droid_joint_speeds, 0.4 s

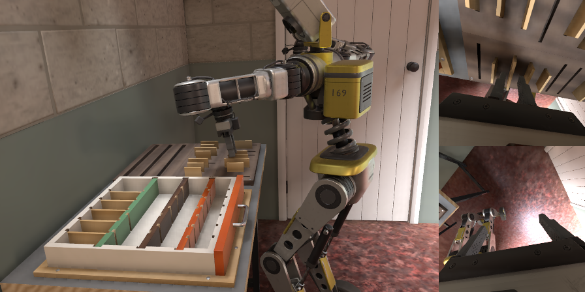R joints 100 96 -73 126 105 -112 32, 270 -395 211, 0 0 -100, 0 -100 0, 110. L joints 89 69 -99 140 91 -82 96, 250 213 56, -16 -8 -98, 44 -90 0, 26. Torso joints 387. Base. Camera -431 1212 455, 57 -77 -30, -82 -58 -6

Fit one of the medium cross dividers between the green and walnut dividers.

[0.00, 0.00, 0.00, 0.00, 0.00, 0.00, 0.00, 0.00, -0.16, -0.02, -0.09, -0.05, -0.22, 0.12, -0.01, 0.76, 0.000, 0.000, 0.000, 0.000]
